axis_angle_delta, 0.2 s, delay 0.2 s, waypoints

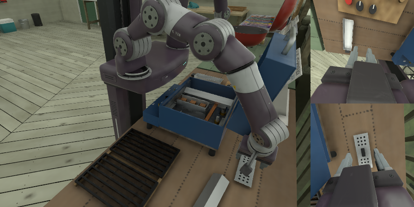R 526 -155 70, -2 41 -91, 100 1 -1, 68. L 201 397 218, 0 0 -100, 0 -100 0, 28. Base. Camera 468 -691 594, -44 70 -56, 85 53 0

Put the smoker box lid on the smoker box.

right position: 0.0 0.1 -0.5; rotation: -0.24 -0.65 -0.72 0.1; gripper: 3.2
left position: 0.0 0.0 0.0; rotation: 0.37 0.23 -0.90 0.5; gripper: 2.9
base: 0.0 0.0 0.0
